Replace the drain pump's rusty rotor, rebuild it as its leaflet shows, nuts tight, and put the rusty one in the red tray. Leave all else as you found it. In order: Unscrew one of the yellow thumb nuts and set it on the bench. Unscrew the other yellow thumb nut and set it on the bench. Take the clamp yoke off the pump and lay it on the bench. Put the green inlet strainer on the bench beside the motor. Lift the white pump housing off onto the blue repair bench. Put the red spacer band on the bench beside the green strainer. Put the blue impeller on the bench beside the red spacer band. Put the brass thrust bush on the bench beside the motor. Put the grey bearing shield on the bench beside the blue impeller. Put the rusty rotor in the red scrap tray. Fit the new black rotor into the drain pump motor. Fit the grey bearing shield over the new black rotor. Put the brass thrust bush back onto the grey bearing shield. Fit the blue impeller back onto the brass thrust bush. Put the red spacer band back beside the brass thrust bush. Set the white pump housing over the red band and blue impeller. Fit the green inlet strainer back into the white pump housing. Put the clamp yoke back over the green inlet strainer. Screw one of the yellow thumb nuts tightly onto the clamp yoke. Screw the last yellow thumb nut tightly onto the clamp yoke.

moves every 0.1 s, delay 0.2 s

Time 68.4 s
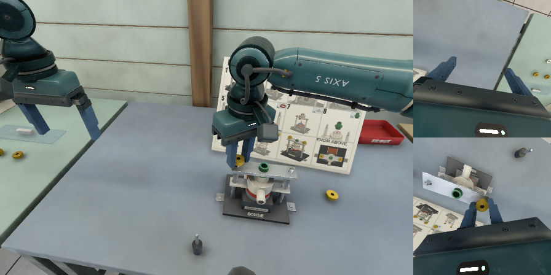C539 R518581330500600500411500454027e586531299 L428568335500600500401500515110e379534283 E509539

R500490497500501500500
R501482493500503500500
R501490482500508500500
R501505473499513500500
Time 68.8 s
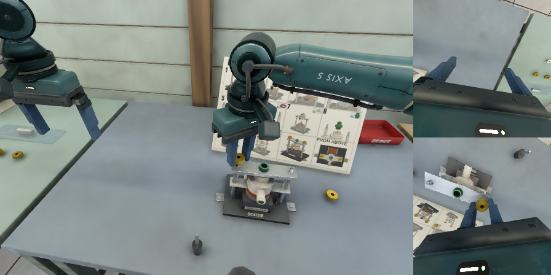C539 R518578329500600500411500455027e587530298 L428568335500600500401500515110e379534283 E509539

R502515469499516500500e511500495
R502521468499517500500
R501523469500517500500
R501524470500517500500
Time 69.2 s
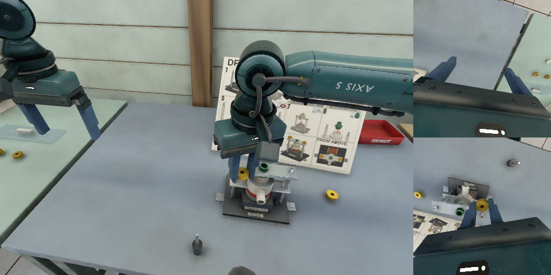C539 R519581317500600500403500474027e590529297 L428568335500600500401500515110e379534283 E509539

R501525471499517500500
R501527472499518500500
R501527473500518500500
R501527473500517500500
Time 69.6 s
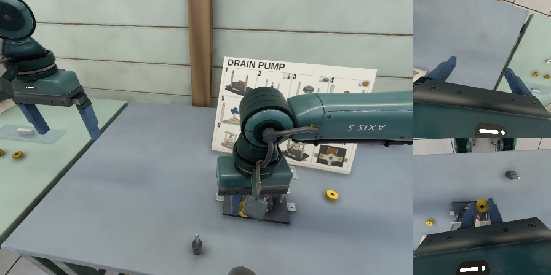C539 R520592304500600500400500500027e594533296 L428568335500600500401500515110e379534283 E509539

R501528475499517500500
R501529477499517500500
R501529482500513500500
R500527487500508500500
